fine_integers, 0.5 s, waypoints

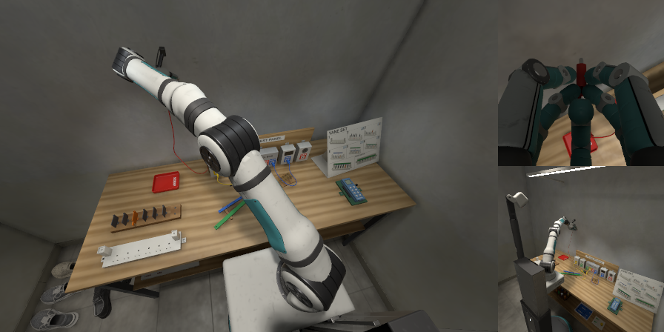R 809 314 543, 77 -21 -61, -64 -13 -76, 19, tips 0 -22 146, 19 -6 146, 7 6 144, 12 -17 93, -7 -4 144. Base. Head -14 49. Camera 19 170 877, 64 -16 -75, -24 -97 0
80923,31449,54345,-17922,17277,-10744,1898,0,-2243,14648,1917,-585,14641,671,579,14355,1247,-1712,9308,-669,-390,14364,0,0,0,-2431,8502

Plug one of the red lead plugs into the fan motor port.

79343,31190,69926,-15233,17338,-9203,1572,0,-2267,14619,1927,-582,14637,-365,-268,13548,1241,-1710,9334,337,194,13583,9,5,1,-2415,8502
